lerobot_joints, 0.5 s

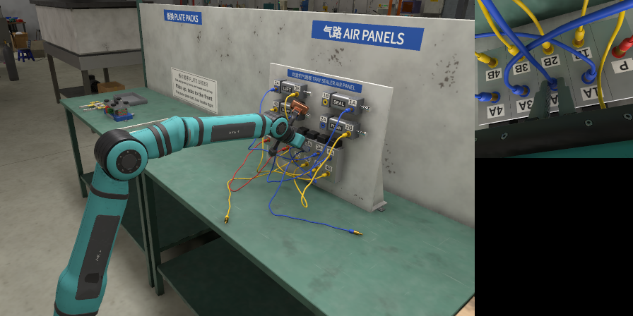R joints -20 17 80 3 31 -4, 948 325 1031, 73 29 -62, -37 93 0, 12. Base. Camera 319 -902 1597, 25 88 -41, 96 -28 0
{"j1.pos": -19.7, "j2.pos": 17.3, "j3.pos": 79.9, "j4.pos": 3.5, "j5.pos": 31.1, "j6.pos": -4.1, "grip.pos": 11, "forward.pos": 0.0, "left.pos": 0.0, "turn_left.pos": 0.0}

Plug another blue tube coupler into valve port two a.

{"j1.pos": -19.8, "j2.pos": 17.5, "j3.pos": 80.1, "j4.pos": 3.3, "j5.pos": 29.3, "j6.pos": -3.8, "grip.pos": 0, "forward.pos": 0.3, "left.pos": 0.1, "turn_left.pos": 0.0}
